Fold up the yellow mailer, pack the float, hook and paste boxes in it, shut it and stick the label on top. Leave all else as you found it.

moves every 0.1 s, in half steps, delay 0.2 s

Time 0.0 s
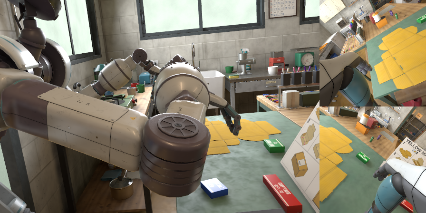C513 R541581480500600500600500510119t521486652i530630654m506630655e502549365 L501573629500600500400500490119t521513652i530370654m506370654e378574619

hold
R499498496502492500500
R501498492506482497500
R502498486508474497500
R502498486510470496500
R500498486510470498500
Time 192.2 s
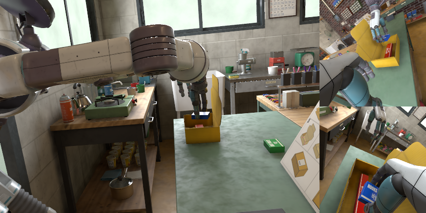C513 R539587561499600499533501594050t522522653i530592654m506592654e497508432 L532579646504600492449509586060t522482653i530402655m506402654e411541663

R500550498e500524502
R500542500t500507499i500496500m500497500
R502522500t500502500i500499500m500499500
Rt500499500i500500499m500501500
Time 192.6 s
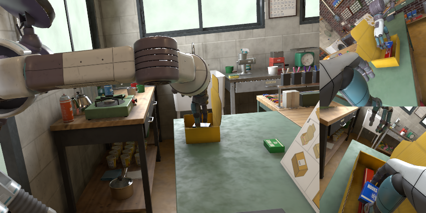C513 R539601562499600500533500594050t522522653i530592654m506592654e497514434 L532578646504600492449509586060t522482653i530402655m506402654e411541663

Ri500501500
R498500500t500499500m500501500
Ri500501500m500501500
Rt500497500i500503500m500503500
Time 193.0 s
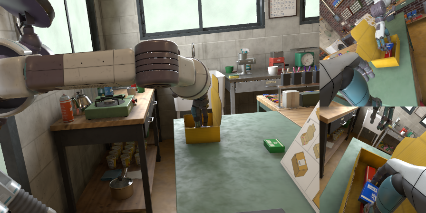C513 R540603562500600500534500594054t522520653i530594654m506594655e497516434 L532578646504600492449509586060t522482653i530402655m506402654e411541663

Rt500495500i500506500m500506500
Rt500496500
Rt500498500
hold
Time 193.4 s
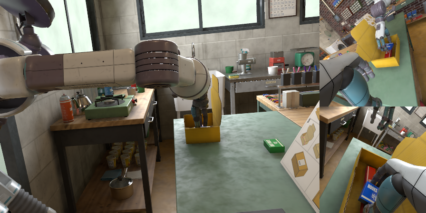C513 R539603562500600500534500594062t521516653i530598655m506599655e497516434 L532578646504600492449509586060t522482653i530402655m506402654e411541663

hold
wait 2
R500466500
R500432498t500499500i500502500m500501500e499466492
R499412494t500496500i500505500m500505500e495450485
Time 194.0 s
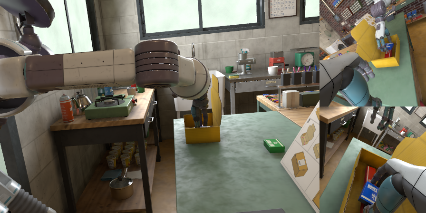C513 R539603562500600500534500594064t521515653i530600654m506600655e497516434 L532578646504600492449509586060t522482653i530402655m506402654e411541663

R497422480502504498500t500492500i500508500m500508500e491452469
R492448449506516497500i500507500
R484482415509526494500
R481498396511530494500
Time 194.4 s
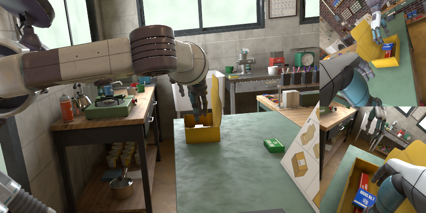C513 R539586559501600501536498593076t521510653i530606655m506607655e496507430 L532578646504600492449509586060t522482653i530402655m506402654e411541663

R478498394511530494500e456502384
R479500396511530492500e451514386
R479502398511530492500e448528391 Le500504500
R481504400509530494500
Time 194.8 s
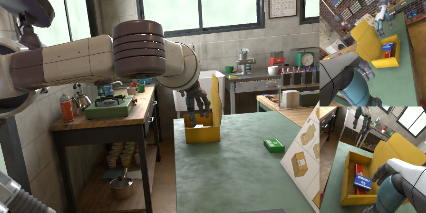C513 R535585538507599509555489583081t521507653i530609655m506608655e489505407 L532578645504600492449509586060t522482653i530402655m506402654e411541662

R490504404509530494500
R514496425507532495500
R535506443504532499500e479516471
R566506471501530504500e508500513
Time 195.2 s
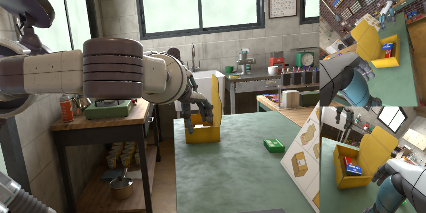C513 R533585516516598514573479564081t521507653i530609655m506608655e475514382 L532578645504600492449509586060t522482653i530402655m506402654e411542663

R592506491497530505500
R602506501495532507500
R606504503497532507500e541498562
R606504503497532505500e542496568
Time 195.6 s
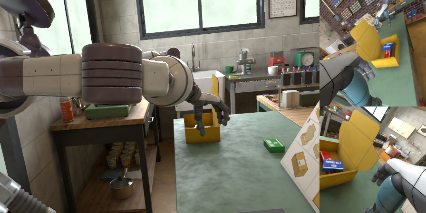C513 R548586511516598511585481549081t521507653i530609655m506608655e477514385 L532578646504600492449509586060t522482653i530402655m506402654e411542663

R606504503497532505500e540498568
R606504505497532505500e541502576
R608504504497532505500e537500577
R608504504497532505500e536502583
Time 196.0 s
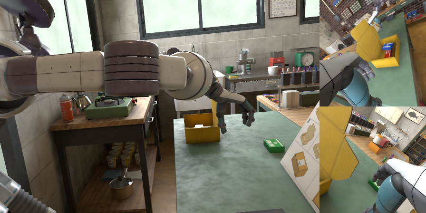C513 R570587511512599506595486527081t521507653i530609655m506608655e485514398 L532578646504600492449509586060t522482653i530402655m506402654e411542662

R606504505497532505500e535508589
R606504505497532505500e535508600
R600504504497530505500e528508599
R561502504498518500500
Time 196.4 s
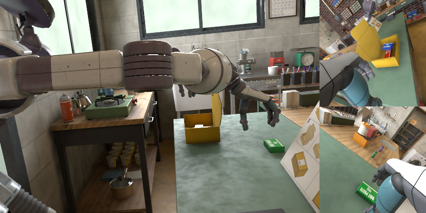C513 R595588511508600502600492501081t521507653i530609655m506608655e494515420 L532578646504600492449509586060t522482653i530402655m506402654e411542662

R521502505498506498500
hold
hold
hold
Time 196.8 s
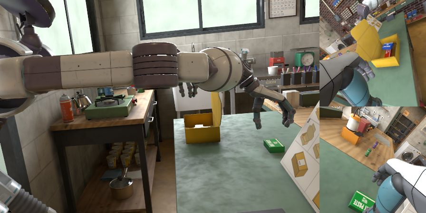C513 R603588511507600500600493493081t521507653i530609655m506608655e496516429 L532578646504600492449509586060t522482653i530402655m506402654e411541662

hold
R503502504
R505502503
hold
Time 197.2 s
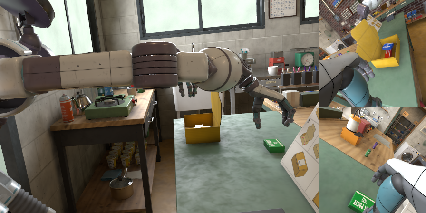C513 R603588512507600499600493494081t521507653i530609655m506608655e496516429 L532578646504600492449509586060t522482653i530402655m506402654e411541662

hold
hold
R502536500t500501500i500499500
R504570497t500505500i500497500m500498500
R504582497t500502500i500498500m500499500e502538512
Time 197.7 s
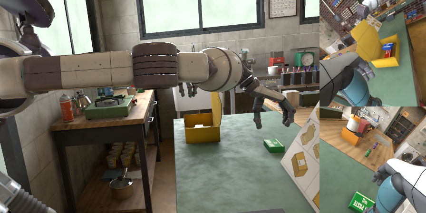C513 R604589512507600500600493494081t521507653i530609655m506608655e496517430 L532578646504600492449509586060t522482653i530402655m506402654e411541662

R506566499500502500500t500504500i500496500m500495500e500528512
R500556502t500501500i500498500m500499500e500526510
R498550500t500505500i500496500m500498500e499526508
R500530498t500502500i500498500m500498500e498516502
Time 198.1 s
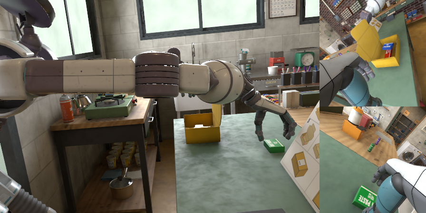C513 R605603511507600499600493493075t521511653i530606655m506606655e497523432 L532578646504600492449509586060t522482653i530402655m506402654e411541662

Ri500498500e500504502
Rt500505500i500496500m500497499
R500504500t500501500i500498500m500498500
Rt500504500i500496500m500495500
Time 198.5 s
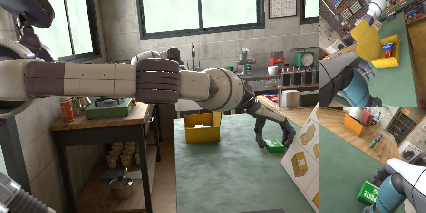C513 R604609511506600500600493493070t522513653i530603655m506604655e497527433 L532578646504600492449509586060t522482653i530402655m506402654e411542663

Rt500504500i500495500m500495500
Rt500504500m500495500
Rt500505500i500495500m500495500
Ri500495500m500495500
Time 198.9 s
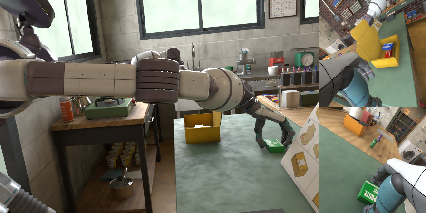C513 R604609512506600500600494493062t521515653i530597655m506598654e497527433 L532578646504600492449509586060t522482653i530402655m506402654e411542662

Rt500505500i500495500m500495500
Rt500505500i500495500m500495500
Rt500505500i500495500m500495500
Rt500503500i500499500m500500499
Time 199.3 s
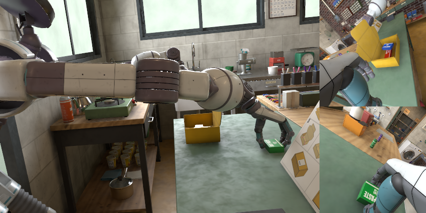C513 R604609512506600500600494493054t521518653i530591655m506592655e497527433 L532578646504600492449509586060t522482653i530402655m506402654e411542662

Rt500507499i500498499m500500499
Rt501511499i500496499m500499499
Ri500495499m500497500
Rt501511499i500494499m500496500
Ri500493499
Rm500496499
hold
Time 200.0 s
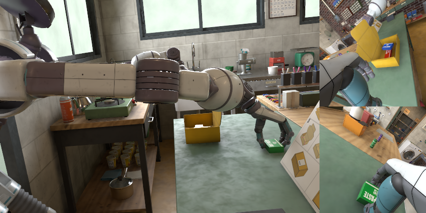C513 R604609512506600500600494493050t521519653i530589654m506590654e497527433 L532578646504600492449509586060t522482653i530402655m506402654e411542662

R502496500
R502458500
R498414500e499458482
R486396498502500498500e497442472
R465412498502502498500
R439444496502504498500
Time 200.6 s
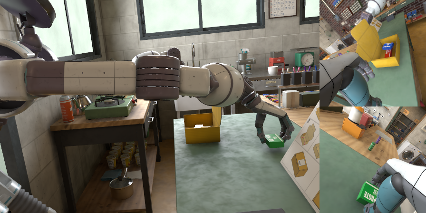C513 R604598511507600500599493493050t521519653i530589654m506590654e496519429 L532578646504600492449509586060t522482653i530402655m506402654e411541662

R413472498504506497500
R398486497503506495500e482484438
R390488496503506495500e480484440
R386490497504508497500e479488445
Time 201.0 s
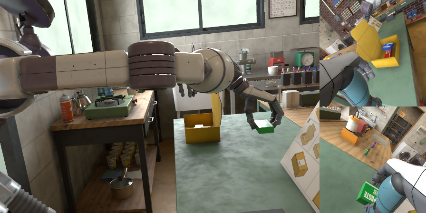C513 R590587511510599502599490489050t521519653i530589654m506590654e493514417 L532579646504600492449509586060t522482653i530402655m506402654e411542662

R386494497504508497500e480496451
R388492498504506497500e483496460
R388496496504506497500e484500462
R390494498504508497500e487500472
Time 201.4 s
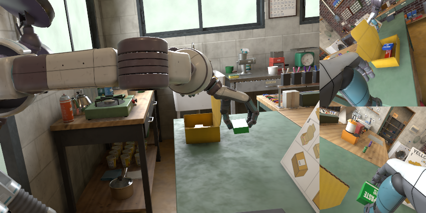C513 R566585510515599504598486484050t521519653i530589654m506590654e489513406 L532578646504600492449509586060t522482653i530402655m506402654e411542662

R393492503504508497500e491498483
R410496521502506500500e503500508
R434494543500506502500e518500538
R463500573497506505500e535502575
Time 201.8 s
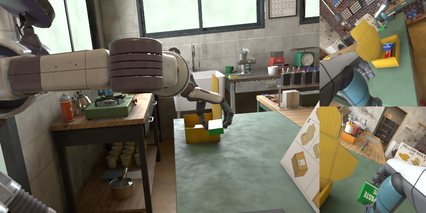C513 R546584510519598507596483479050t521519653i530589654m506590654e487513401 L532578646504600492449509586060t522482653i530402655m506402654e411541662

R488500597495504507500e541498603
R502498611495504507500e539498615
R504498613497504507500e533500624
R504500611497504505500e527502625
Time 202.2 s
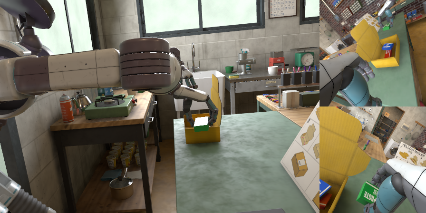C513 R537583527517598505596485475050t521519653i530589654m506590654e494513421 L532578646504600492449509586060t522482653i530402655m506402654e411542663

R506500610497504505500e520504622
R506500612497504505500e514508621
R509496614497504505500e507504618
R506500610497504505500e500506622
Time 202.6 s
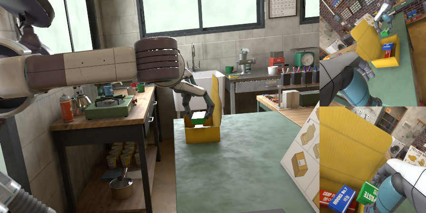C513 R538583550512599502595489472050t521519653i530589654m506590654e499514447 L532578646504600492449509586060t522482653i530402655m506402654e411541662

R506498609497504505500e493506619
R504504601499504504500e489508607
R504520586498504502500e485518596
R505542554500502500500e488526563
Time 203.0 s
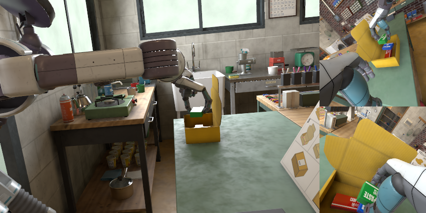C513 R539582571508600499595492469050t521519653i530589654m506590654e498514467 L532578646504600492449509586060t522482653i530402655m506402654e411541662

R504562524e493534530
R500574502e498542511
R502560498e498534502
R500550498e498528502
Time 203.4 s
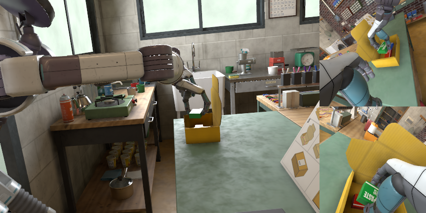C513 R540591584506600497594493468050t522519653i530589654m506590654e496520482 L532579646504600492449509586060t522482653i530402655m506402654e411541662

R500540500t500508499i500496499m500498499e498522500
R500526500t500503500i500499500m500499500
Rt500499500i500501500m500501500
R500502498
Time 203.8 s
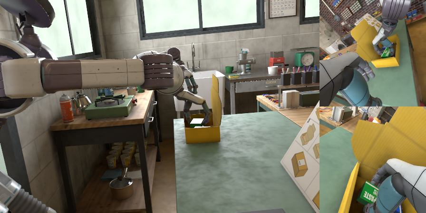C513 R540602584507600498594493468050t522519653i530589654m506590654e495526482 L532578646504600492449509586060t522482653i530402655m506402654e411541662

Rt500499500i500501500m500501500
Rt500499500m500501500
Rt500497500i500503500m500503500
Rt500494500i500508500m500508500
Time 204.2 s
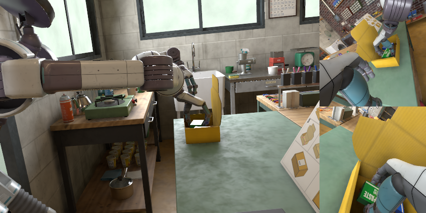C513 R540604584507600498594493468054t521517653i530591654m506592654e495527482 L532578646504600492449509586060t522482653i530402655m506402654e411541662

Rt500496500i500508500
Rt500499500m500505500
Rt500502500
Rt500503500
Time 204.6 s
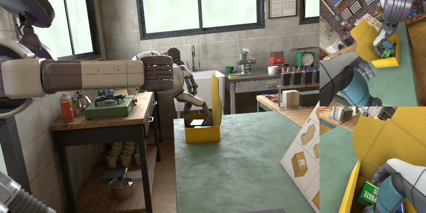C513 R540604584507600498594493468066t521513653i530599655m506599655e495527482 L532578646504600492449509586060t522482653i530402655m506402654e411541662

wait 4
R498498498
hold
hold
hold
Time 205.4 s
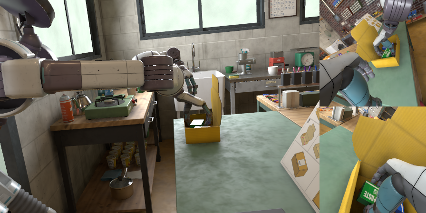C513 R540603584507600498594493468064t521515653i530600654m506600655e495527482 L532578646504600492449509586060t522482653i530402655m506402654e411541662

R500464500 L499504458500508500500t500498500i500502500m500502500
R500428498t500502500i500498500m500498500e505460491 L496506415502514500500t500495500i500505500m500505500
R500410490m500499500e507448479 L497506395504516501500i500505500m500505500
R499422472502498498500t500506500i500496500m500498500e509454466 L495504397504516501500t500496500i500505500m500505500
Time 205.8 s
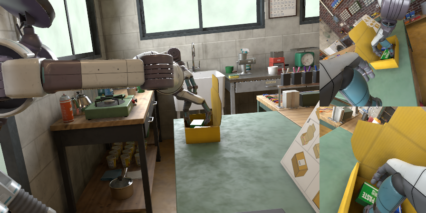C513 R540596584507600498594493468064t521516653i530599654m506600655e496523481 L532579637504600492454508588056t522480654i530404655m506404654e412543662

R496452440505494493500t500501500i500499500m500499500e514468423 L497508397502518502500t500496500i500505500m500505500
R497478407507490491500i500501500e515482384 L498506399500518500500t500496500i500505500m500504500
R496498387509490490500e512494362 L497508397500518502500t500499500i500501500m500501500
R495496385508488489500i500501500e503494360 L497506395502518502500t500494499i500504500m500502500
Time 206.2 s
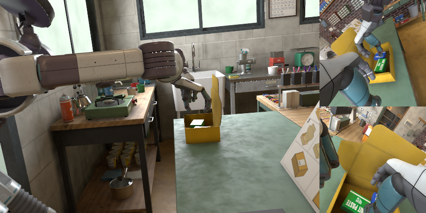C513 R539584575511599501595490471058t522519653i530597655m506598655e498516473 L531580619502600495464506593045t522475654i530410655m506410654e415544660

R496496387508488489500e493494361 L495506397502518502500t499499500i500501500m500501500
R494494390509490490500e485494361 L496504399502516500500t500497500i500503500m500502500
R494496390509490490500e477498362 L496506399502516500500t500501500i500499500m499500500
R496500389509490490500e467502364 L495510397502518502500m500499500e539508469
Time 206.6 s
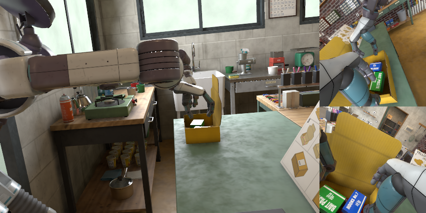C513 R539583549520597510596482479060t521518653i530598654m506598655e498514436 L530582594501600497477504597039t521472653i530413655m506412654e423547654

R505496396509490490500e460500371 L498506399502518502500m500499500e543504465
R515496406509490494500e456502384 L496508399502518502500e542508463
R537498431510490500500e463502409 L493510398500516502500e544512458
R566496457511492506500e471498438 L496508401500516500500e544508458
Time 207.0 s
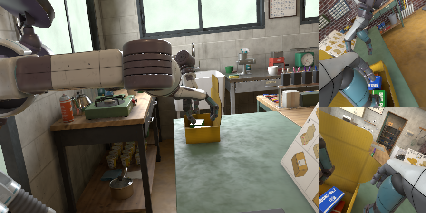C513 R539582527526595518596477485060t521518653i530598654m506598655e490514409 L528584572500600499490501600041t521472653i530412655m506411654e432549647

R592496481510492513500e488496474 L497514419502514500500
R607498495511492518500e497498494 L499526443502510502500
R614496501511494520500e506496513 L499534472
R614494503513494518500e512496526 L500538490498502500500
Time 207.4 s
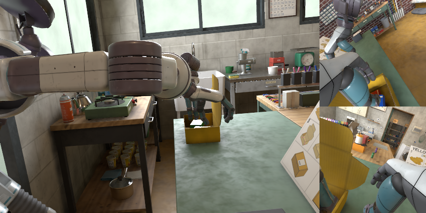C513 R556582521516595526598486490060t521518653i530598654m506598655e487514401 L527587555499600501500499600041t522472653i530412655m506411654e439551639

R599498512511494516500e519502539 L498530500
R581494525508496511500e520502545 L500508502
R544496547505498505500e524500557
R514500561
